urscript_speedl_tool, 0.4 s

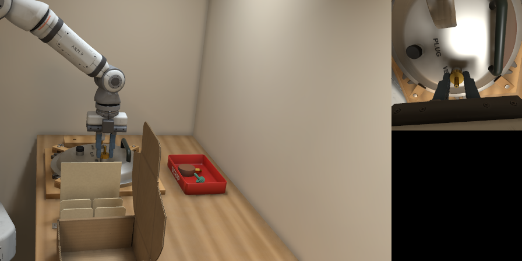R -208 526 1284, 0 100 -1, 96 1 27, 25. Camera 615, 4 31 95, 99 -11 0

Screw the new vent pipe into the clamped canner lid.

speedl(in_tool([0.001, 0.001, 0.000, -0.01, 0.01, 2.04]), a=5)
rq_move(254)
